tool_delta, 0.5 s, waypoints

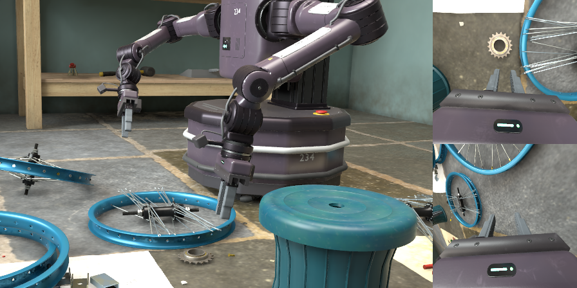R -280 293 1750, 6 84 -54, -31 53 79, 42. L 29 360 1139, -17 98 -8, -27 3 96, 24. Camera 456, 1 18 98, 100 -4 0

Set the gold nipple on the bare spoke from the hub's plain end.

R500500500 L484476542499503488500
